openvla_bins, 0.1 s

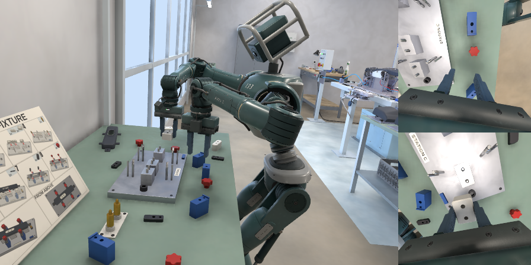R -125 6 1292, -6 96 28, -98 -11 17, 39. L -3 63 1024, -7 96 28, 93 16 -33, 45. Base. Camera 482, 7 -96 -28

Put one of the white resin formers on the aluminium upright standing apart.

122 132 115 129 120 126 0 128 128 128 128 128 128 103 128 128 128
